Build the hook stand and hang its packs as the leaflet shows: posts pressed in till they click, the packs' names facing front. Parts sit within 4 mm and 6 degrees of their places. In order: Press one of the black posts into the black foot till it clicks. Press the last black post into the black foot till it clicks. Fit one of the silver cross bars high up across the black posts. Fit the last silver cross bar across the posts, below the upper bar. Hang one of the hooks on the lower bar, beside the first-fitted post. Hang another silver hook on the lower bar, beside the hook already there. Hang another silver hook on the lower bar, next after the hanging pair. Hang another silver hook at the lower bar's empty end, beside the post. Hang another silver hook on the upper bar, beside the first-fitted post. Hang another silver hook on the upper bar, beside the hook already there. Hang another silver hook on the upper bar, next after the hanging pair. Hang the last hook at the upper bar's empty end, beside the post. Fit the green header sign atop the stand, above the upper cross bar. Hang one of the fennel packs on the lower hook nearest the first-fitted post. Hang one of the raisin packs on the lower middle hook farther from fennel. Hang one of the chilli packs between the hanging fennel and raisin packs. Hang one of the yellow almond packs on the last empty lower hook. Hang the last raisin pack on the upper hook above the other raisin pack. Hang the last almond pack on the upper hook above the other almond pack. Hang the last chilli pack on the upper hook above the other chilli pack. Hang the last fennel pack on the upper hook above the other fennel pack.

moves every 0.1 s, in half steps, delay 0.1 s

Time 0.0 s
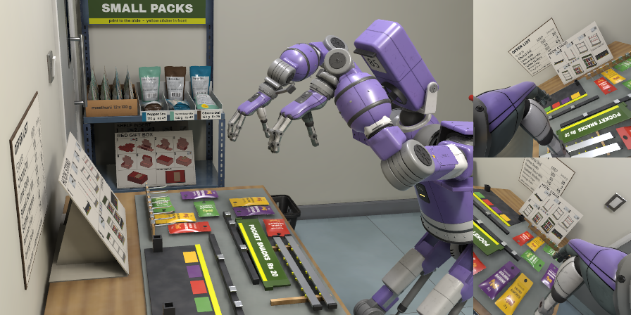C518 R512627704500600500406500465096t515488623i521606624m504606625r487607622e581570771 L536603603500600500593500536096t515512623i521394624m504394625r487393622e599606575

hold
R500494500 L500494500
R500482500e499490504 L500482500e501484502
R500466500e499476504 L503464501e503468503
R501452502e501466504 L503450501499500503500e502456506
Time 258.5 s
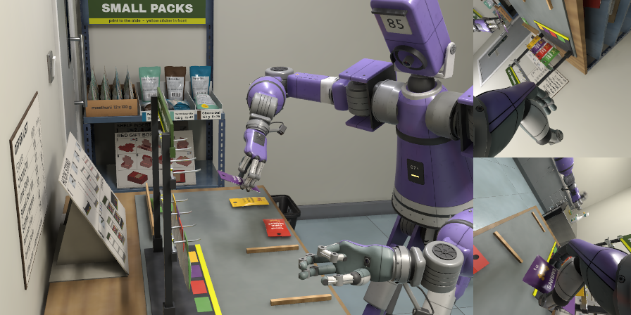C518 R505636629454588491519500402063t515507624i524585625m507585626r490541563e533589729 L535622474419489443558489419040t515481625i524426625m507426625r490460566e639608533

R489446415494500525500
R489446415494498525500
R490448414495498523500
R489446415494500525500
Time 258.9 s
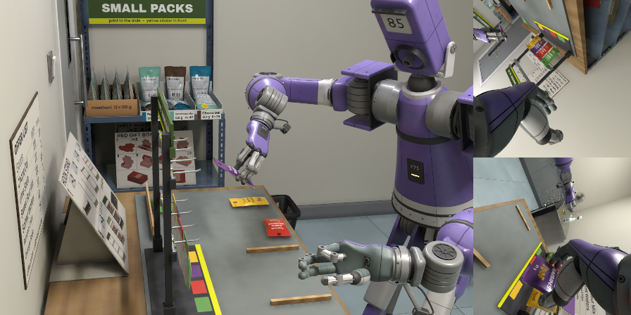C518 R502624611439579487520499402063t515507624i524585625m507585626r490541563e523591714 L535622474419489443558489419040t515481625i524426625m507426625r490460566e639608533

R488446413494500525500
R482450415494500525500
R473456425494500525500e484492427
R461474444494500525500e491496452
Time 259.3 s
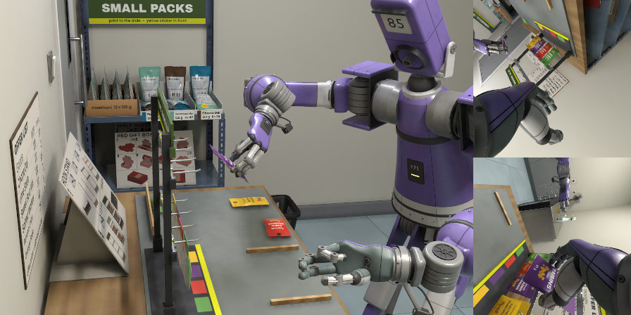C518 R498613593427566485520499402063t515507624i524585625m507585626r490541563e516591696 L535622474419489443558489419040t515481625i524426625m507426625r490460566e639608533

R454492466495498523500
R456506484497498516500
R468506492497500510500
R484504497498500505500
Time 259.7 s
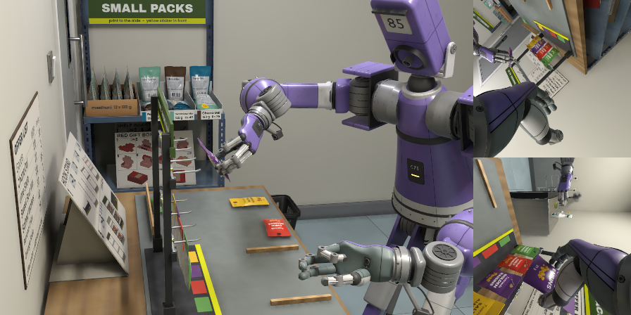C518 R489609584418554483520500402063t515507624i524585625m507585626r490541563e515591689 L535622474419489443558489419040t515481625i524426625m507426625r490460566e639608533

hold
hold
hold
hold
R490504497499498504500
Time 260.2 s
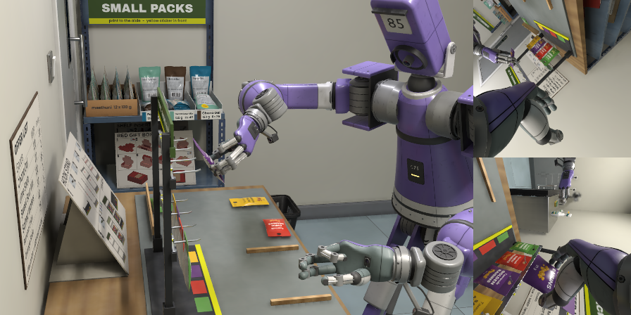C518 R487610584416552482520499402063t515507624i524585625m507585626r490541563e515592689 L535622474419489443558489419040t515481625i524426625m507426625r490460566e639608533

R478508493501498510500
R469514492499498515500
R468516492497500520500
R463518492495500527500
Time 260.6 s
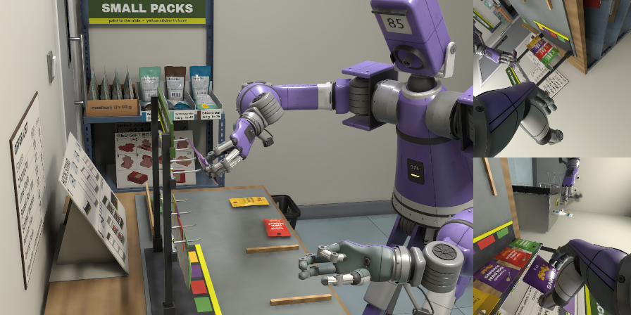C518 R483611582414547481521501402063t515507624i524585625m507585626r490541563e515593688 L535622474419489443558489419040t515481625i524426625m507426625r490460566e639608533

R461516491492500531500
R461516493492500531500
R466514493494500530500
R475510494495500523500
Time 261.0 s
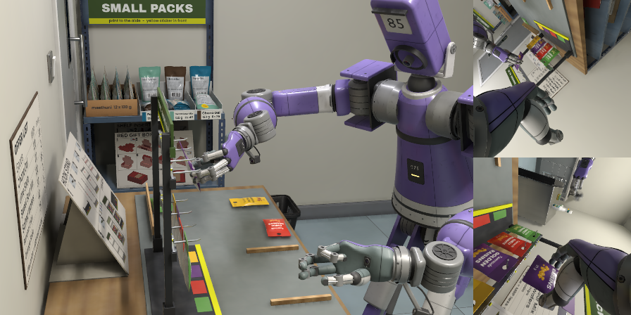C518 R475614581406527480521500402063t515507624i524585625m507585626r490541563e516599688 L535622474419489443558489419040t515481625i524426625m507426625r490460566e639608533

R484508497498500513500
R493504498
R497502499499500503500
hold
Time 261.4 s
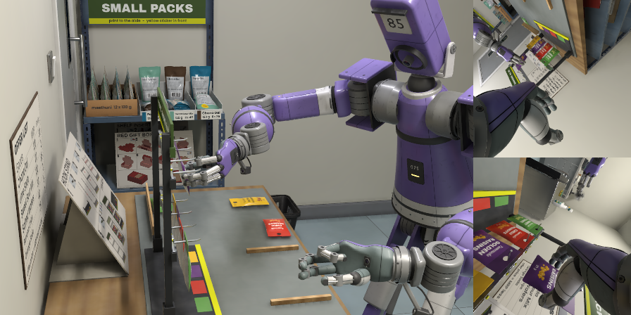C518 R471615580403516480521501402063t515507624i524585625m507585626r490541563e516603687 L535622474419489443558489419040t515481625i524426625m507426625r490460566e639608533

hold
hold
Rt501502500i500499500m500499500
Rt501500500i500500501m500499500
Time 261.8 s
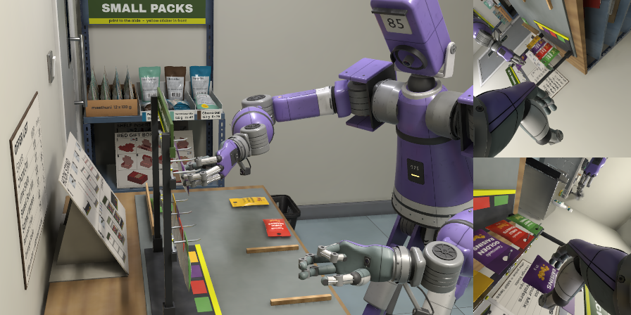C518 R471615580403516480521501402063t515507624i524585625m507585626r490541563e517603687 L535622474419489443558489419040t515481625i524426625m507426625r490460566e639608533

Rt500499500i500501500m500501500
Rt500498500i500502500m500502500
Rt499498500i500503499m500503500
Rt500497500i500503500m500503500
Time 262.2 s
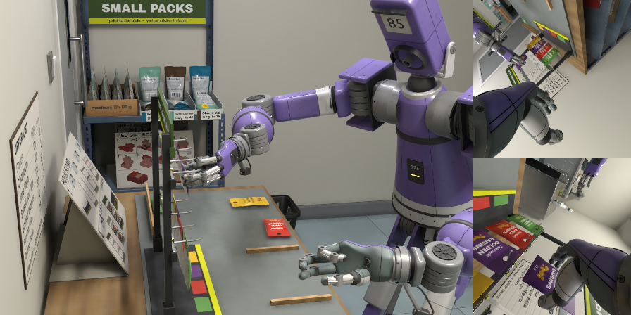C518 R471615580403516480521501402066t515506624i524587625m507587626r490541563e517603687 L535622474419489443558489419040t515481625i524426625m507426625r490460566e639608533

Rt500495500i500506500m500506500r500500501
Rr500500502
Ri500503500r500500502
Rr500500502
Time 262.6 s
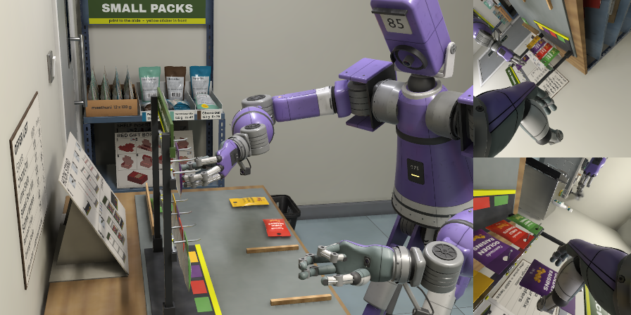C518 R471615580403516480521501402077t515501624i524593625m507592626r490541564e516603687 L535622474419489443558489419040t515481625i524426625m507426625r490460566e639608533

R518498504
R548494510
R575492526502498495500e501488525
R586496546505498485500e502478540
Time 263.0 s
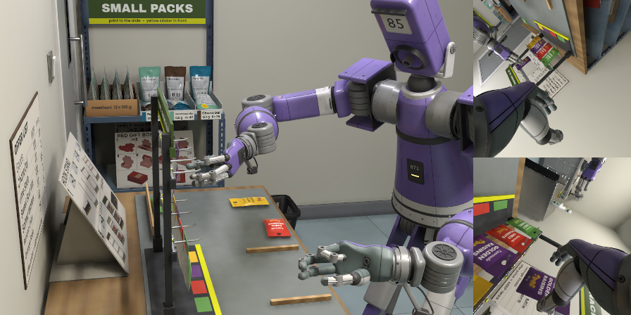C518 R477615581403516479521501402078t515500624i524593625m507593626r490541566e517604689 L535622474419489443558489419040t515481625i524426625m507426625r490460566e639608533

R576506569511496473500t500501500
R554520591517494460500
R535532604521494452500
R528536609520494450500
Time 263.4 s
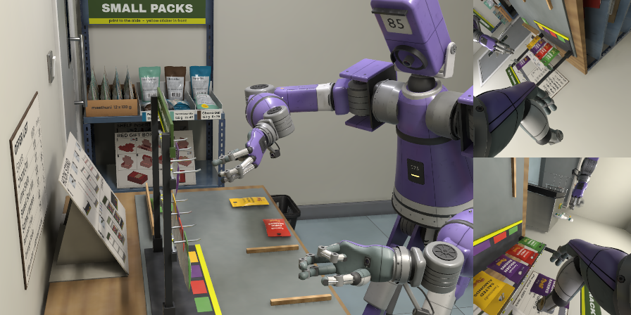C518 R492618597410538478525504403077t515501624i524593625m507593626r490541566e518598701 L535622474419489443558489419040t515481625i524426625m507426625r490460566e639608533

R525538610519494451500
R523538606515496454500
R523540606515498454500
R521540605514498457500
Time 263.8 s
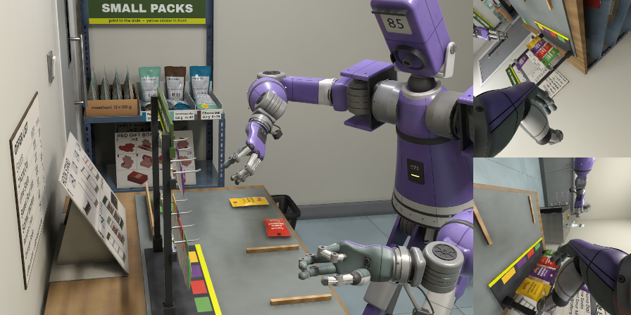C518 R498627619429568482531507405077t515501624i524593625m507593626r490541566e528591722 L535622474419489443558489419040t515481625i524426625m507426625r490460566e639608533

R519542608512500457500
R520546610511502460500
R519548608510502462500
R517548607509502465500e560488549
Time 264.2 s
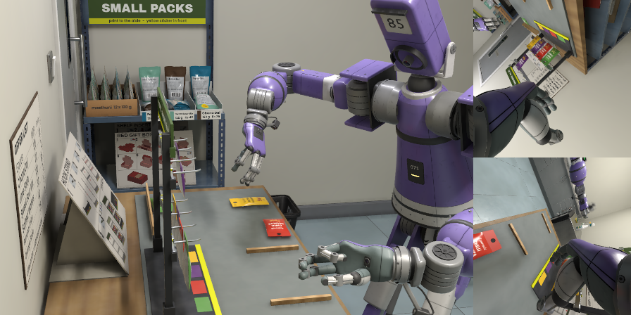C518 R504637641451587488533505406077t515501624i524593625m507593626r490541566e540586737 L535622474419489443558489419040t515481625i524426625m507426625r490460566e639608533

R515548607507504466500
R515548607508506468500
R514552610506508470500
R513554608505508473500
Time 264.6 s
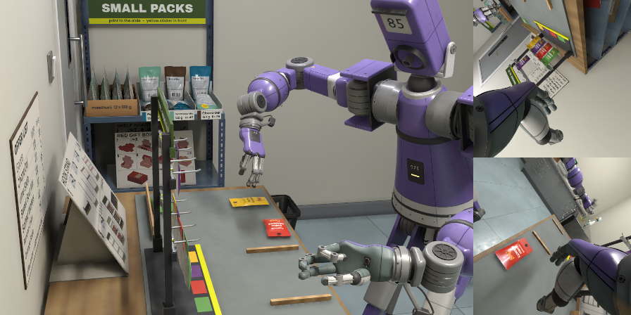C518 R509647664473596494531503405077t515501624i524593625m507593626r490541566e553583746 L535622474419489443558489419040t515481625i524426625m507426625r490460566e639608533

R514554605505508473500
R514552605504508475500
R513558602505510477500e526506512
R510566588504510482500
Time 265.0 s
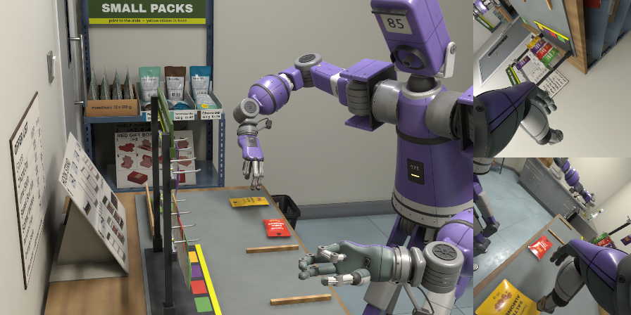C518 R513658686490599496525499403077t515501624i524593625m507593626r490541566e561582750 L535622474419489443558489419040t515481625i524426625m507426625r490460566e639608533

R507572566502508489500
R504568535502504493500
R502552512
R500524500
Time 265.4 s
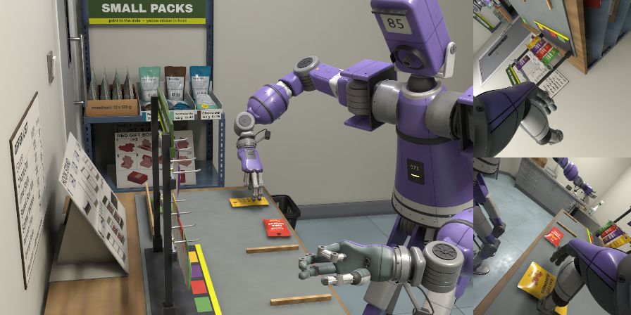C518 R515673698499600498521498402077t515501624i524593625m507593626r490541566e561584750 L535622474419489443558489419040t515481625i524426625m507426625r490460566e639608533

hold
hold
R500500500
hold
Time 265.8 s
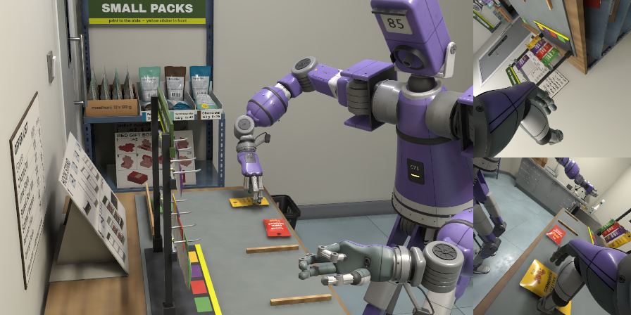C518 R515674698499600498521499402077t515501624i524593625m507593626r490541566e560585750 L535622474419489443558489419040t515481625i524426625m507426625r490460566e639608533

hold
hold
hold
hold
